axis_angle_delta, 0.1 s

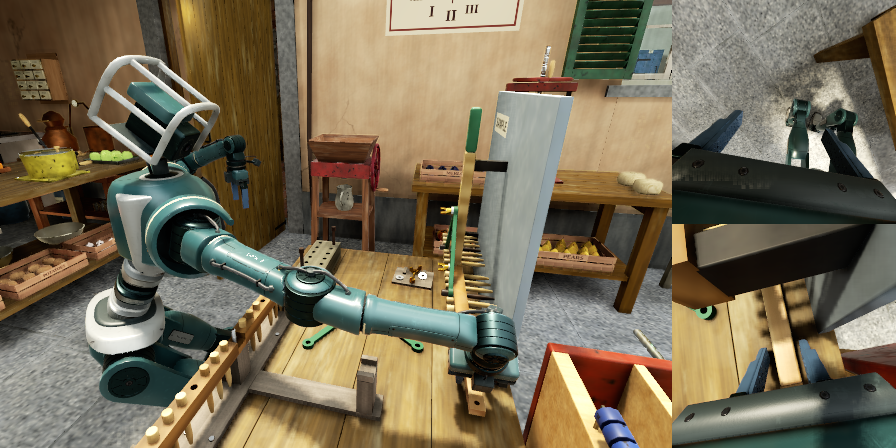R 463 -659 25, 36 32 -88, 69 -72 2, 42. L 298 280 174, 0 0 -100, 0 -100 0, 110. Base. Camera -45 -971 571, 48 79 -37, 85 -52 -1

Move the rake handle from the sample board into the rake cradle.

right position: 0.0 0.0 -0.6; rotation: -0.62 -0.64 -0.46 0.1
left position: 0.0 0.0 0.0
base: 0.0 0.0 0.0
